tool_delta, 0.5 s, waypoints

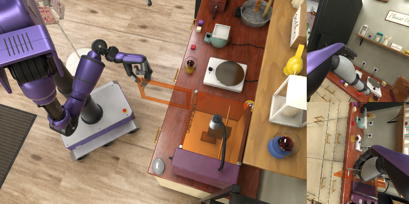R -182 1425 722, 31 68 -66, 91 -1 42, 0, tips 25 69 217, 42 99 220, 11 88 216, -18 75 98, -39 74 89. L -49 1217 1223, 55 36 -75, -83 32 -46, 168, tips 26 18 216, 37 -182 218, 7 -183 219, -22 -184 213, -49 -181 180. Camera 2464, -8 92 38, 100 8 0

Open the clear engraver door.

R501498501500500499528t501481501i499518500m500517501r501496506l501497506 L501500501501500499500
